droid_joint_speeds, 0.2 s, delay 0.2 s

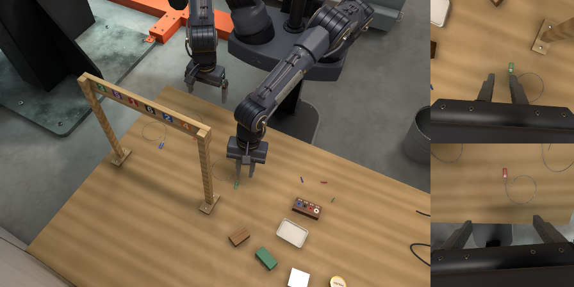R joints -8 33 5 93 -26 60 26, 490 -156 146, 0 0 -100, 0 -100 0, 110. L joints -18 69 -6 47 -22 61 35, 680 50 77, 20 4 -98, 18 -98 -1, 27. Torso joints 499. Camera 1157 190 979, -50 -24 -83, -40 92 -3

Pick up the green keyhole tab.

[0.00, 0.00, 0.00, 0.00, 0.00, 0.00, 0.00, 0.00, 0.00, 0.21, -0.01, -0.30, 0.00, 0.08, 0.03, 0.75, 0.000]
